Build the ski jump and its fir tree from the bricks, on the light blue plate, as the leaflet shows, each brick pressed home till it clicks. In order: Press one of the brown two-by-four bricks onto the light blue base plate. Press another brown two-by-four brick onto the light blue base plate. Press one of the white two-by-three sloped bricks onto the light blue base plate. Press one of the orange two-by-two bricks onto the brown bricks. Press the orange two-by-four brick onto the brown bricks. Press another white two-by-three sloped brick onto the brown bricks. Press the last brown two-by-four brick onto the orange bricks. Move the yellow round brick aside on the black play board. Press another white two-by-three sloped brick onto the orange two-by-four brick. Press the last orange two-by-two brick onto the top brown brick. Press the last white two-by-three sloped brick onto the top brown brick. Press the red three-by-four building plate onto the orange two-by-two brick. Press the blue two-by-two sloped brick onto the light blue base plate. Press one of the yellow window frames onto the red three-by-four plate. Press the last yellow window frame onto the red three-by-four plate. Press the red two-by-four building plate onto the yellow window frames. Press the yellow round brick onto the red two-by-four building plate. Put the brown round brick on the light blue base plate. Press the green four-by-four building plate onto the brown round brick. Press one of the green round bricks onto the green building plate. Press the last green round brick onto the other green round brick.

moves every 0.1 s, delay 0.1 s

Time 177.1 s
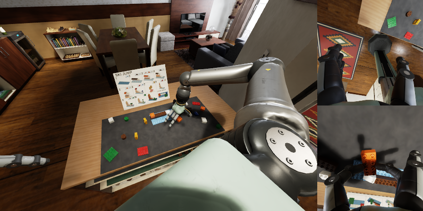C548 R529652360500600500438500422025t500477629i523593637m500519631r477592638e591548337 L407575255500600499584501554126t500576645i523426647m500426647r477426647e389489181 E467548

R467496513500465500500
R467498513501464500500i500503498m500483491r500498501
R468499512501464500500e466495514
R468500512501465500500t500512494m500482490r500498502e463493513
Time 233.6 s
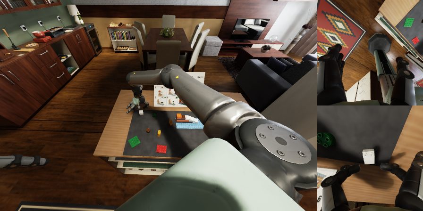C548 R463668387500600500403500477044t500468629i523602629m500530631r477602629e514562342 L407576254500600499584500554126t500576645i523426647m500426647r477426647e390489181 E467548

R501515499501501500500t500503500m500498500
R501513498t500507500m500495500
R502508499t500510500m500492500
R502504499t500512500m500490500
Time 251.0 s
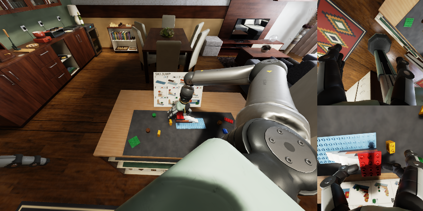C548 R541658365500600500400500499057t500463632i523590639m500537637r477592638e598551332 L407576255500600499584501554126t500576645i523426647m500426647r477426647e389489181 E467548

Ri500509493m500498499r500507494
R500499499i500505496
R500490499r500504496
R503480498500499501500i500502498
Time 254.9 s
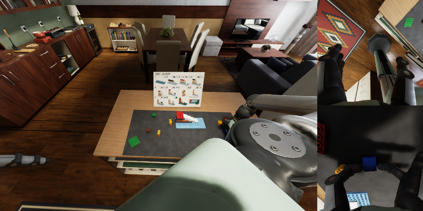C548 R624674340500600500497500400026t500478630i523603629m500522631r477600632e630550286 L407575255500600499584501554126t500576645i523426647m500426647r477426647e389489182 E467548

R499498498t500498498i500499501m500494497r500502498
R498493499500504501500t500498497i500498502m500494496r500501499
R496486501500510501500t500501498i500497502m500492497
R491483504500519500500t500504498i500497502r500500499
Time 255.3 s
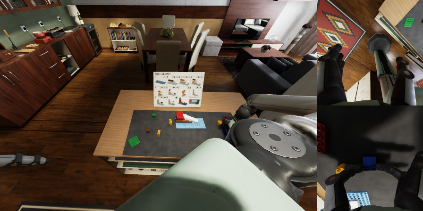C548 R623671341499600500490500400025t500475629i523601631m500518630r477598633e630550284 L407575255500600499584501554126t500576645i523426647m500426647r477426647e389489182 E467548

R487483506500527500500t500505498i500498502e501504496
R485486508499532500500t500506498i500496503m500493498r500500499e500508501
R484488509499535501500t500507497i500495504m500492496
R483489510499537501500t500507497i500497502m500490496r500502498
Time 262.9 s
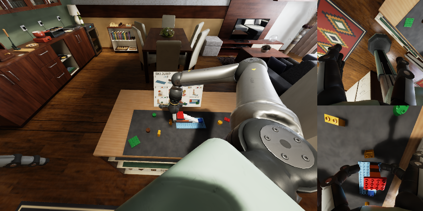C548 R524661360500600499486501599044t500468629i523600632m500530631r477599632e586555339 L407575255500600499584500554126t500576645i523426647m500426647r477426647e390489181 E467548

R502504499
hold
R500499499
R499500499
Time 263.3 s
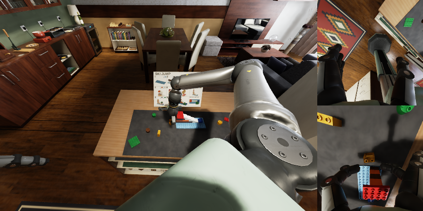C548 R524663360500600500486500599044t500468629i523600632m500530631r477599632e586555340 L407575255500600499584501554126t500576645i523426647m500426647r477426647e389489181 E467548

R500505499500499500500
R501510498501498500500
R502514497
R501516498t500503500i500503497m500498500r500503497
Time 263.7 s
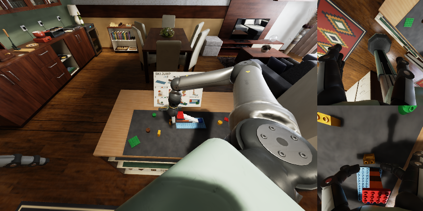C548 R524667359500600500485500599044t500468629i523600632m500530631r477599632e585557340 L407575255500600499584501554126t500576645i523426647m500426647r477426647e389489181 E467548

R501514499t500507500m500494500
R500509499t500510500m500491500
R500504499t500512500i500503497m500489500
R500501499t500510500m500489500
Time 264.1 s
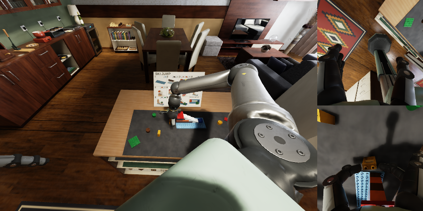C548 R524671359500600500485500599031t500475629i523599632m500523631r477599633e584559340 L407575255500600499584501554126t500576645i523426647m500426647r477426647e389489181 E467548

Rt500498499m500495498
Rt500504496i500501499m500484491r500501499
Rt500511492i500498502m500475483r500498502
R500498499t500516491i500495504m500475483r500495504
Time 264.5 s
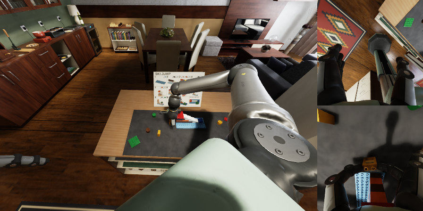C548 R524672359500600501485499599026t500476628i523597634m500519630r477597634e584559340 L407575255500600499584500554126t500576645i523426647m500426647r477426647e389489181 E467548

R500488499t500518491i500494504m500474484r500495504
R501476499500499500500i500495504r500495504e504488499
R502464499500494500500i500495504m500473484r500496503e506484498
R504455501500489500500i500494504m500473483r500497502e510483496
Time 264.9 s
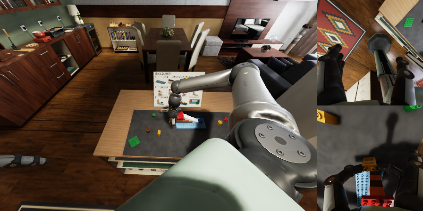C548 R524665359500600500483500598026t500476628i523592638m500520630r477592638e587555339 L407575255500600499584501554126t500576645i523426647m500426647r477426647e389489181 E467548

R509454504500479499500i500498502r500497502e512482494
R512456507501470499500
R513466507500466499500
R513475508500465499500i500500499r500499501
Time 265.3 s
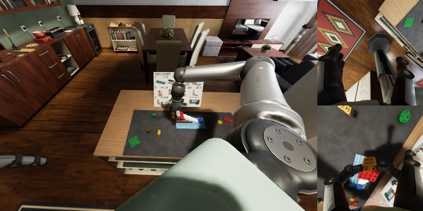C548 R528646362500600501449499586025t500476628i523588641m500519630r477589640e593549336 L407576255500600499584500554126t500576645i523426647m500426647r477426647e389489181 E467548

R512482509500465500500i500498501
R512488508501465500500i500496502
R513493508501465500500i500494503
R513498507501465499500e504497497
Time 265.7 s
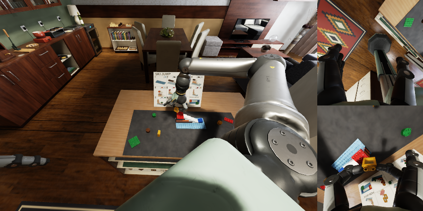C548 R534639366499600500409499542025t500476628i523584642m500519630r477587641e597548333 L407576255500600499584500554126t500576645i523426647m500426647r477426647e389489181 E467548

R512507507500467499500i500495502r500501499e500498500
R509514507500472499500i500496502
R506520504501482500500
R503521501501491500500
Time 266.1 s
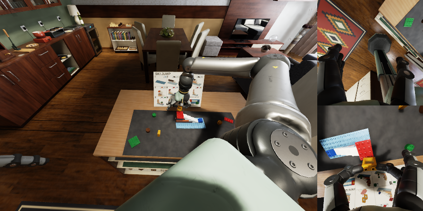C548 R538643369500600499400500505025t500476628i523580644m500519630r477585643e597548333 L407575255500600499584501554126t500576645i523426647m500426647r477426647e389489181 E467548

R502513499
R500503499
hold
hold
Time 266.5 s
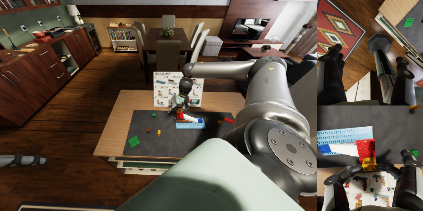C548 R539648370500600500400500500025t500476628i523579645m500519630r477584643e596549333 L407575255500600499584501554126t500576645i523426647m500426647r477426647e389489181 E467548

hold
hold
R499499499
R499499499499499500500
R499500499
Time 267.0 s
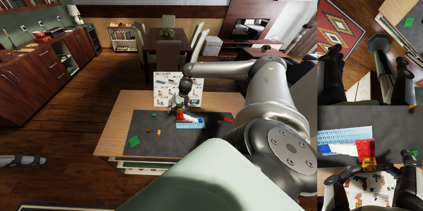C548 R538648370500600499400500499025t500476628i523579645m500519630r477584643e596549333 L407575255500600499584501554126t500576645i523426647m500426647r477426647e389489181 E467548

R499502500
R500502500
hold
hold
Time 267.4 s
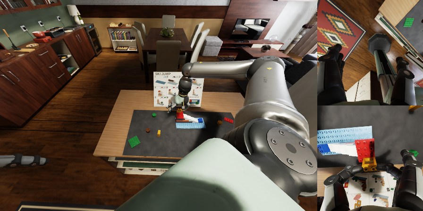C548 R538648370500600499400500499025t500476628i523579645m500520630r477584643e596549334 L407575255500600499584500554126t500576645i523426647m500426647r477426647e389489181 E467548

hold
R500501500
R501501501
hold
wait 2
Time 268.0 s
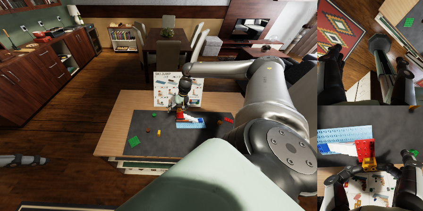C548 R538648371500600499400500499025t500476628i523579645m500520630r477584643e596549334 L407575255500600499584500554126t500576645i523426647m500426647r477426647e389489181 E467548

R501504500
R501506500
R500507499
R500506499
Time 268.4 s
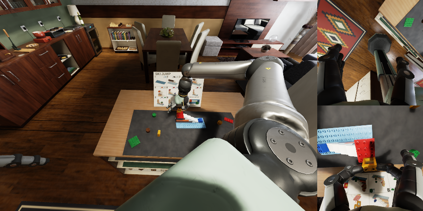C548 R538650371500600499400500499026t500476628i523579645m500520630r477584643e595549335 L407575255500600499584500554126t500576645i523426647m500426647r477426647e389489181 E467548

hold
hold
hold
R501503499
R501501499t500513494i500499500m500478489r500504498
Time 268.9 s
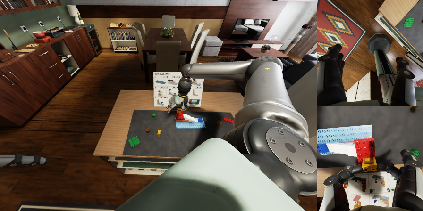C548 R538650371500600499400500499026t500476628i523579645m500520630r477584643e595549335 L407575255500600500584500554126t500576645i523426647m500426647r477426647e389489182 E467548

Rt500505498i500499500m500492497r500501499
Rt500499500i500501500m500499500r500499500
Ri500501500m500501500r500499501
Rt500499500
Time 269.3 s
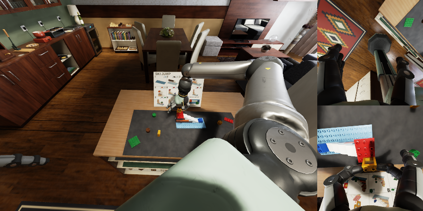C548 R538650371500600499400500499028t500475628i523579645m500521630r477584643e595549334 L407575255500600499584500554126t500576645i523426647m500426647r477426647e389489181 E467548

Rt500499500
R500499499t500497500i500504498m500503500r500503499
Rt500494501i500511494m500506500r500508495
Ri500514492m500507500r500512492
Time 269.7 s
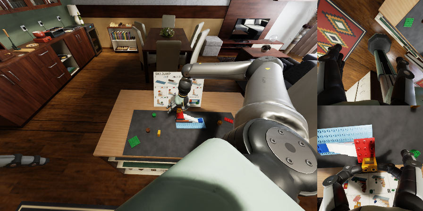C548 R538650371500600499400500499034t500472628i523583643m500524631r477587641e595549334 L407575255500600499584501554126t500576645i523426647m500426647r477426647e389489181 E467548

Rt500498501i500513491m500504500r500508494
Rt500501500i500511492m500501500r500510492
Ri500510492
R500497499t500499500m500501500r500506495
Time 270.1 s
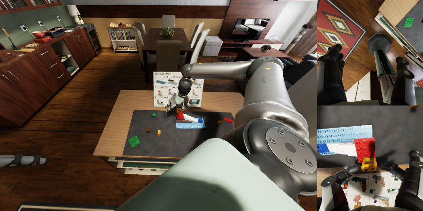C548 R538650371500600499400500499039t500471629i523598633m500528631r477599632e595549334 L407575255500600499584501554126t500576645i523426647m500426647r477426647e389489181 E467548

R500486499t500497500i500504496m500502500r500503497
R499475497500499500500i500502498r500502498
R491472489500490499500t500498500
R481476481501480499500i500501499
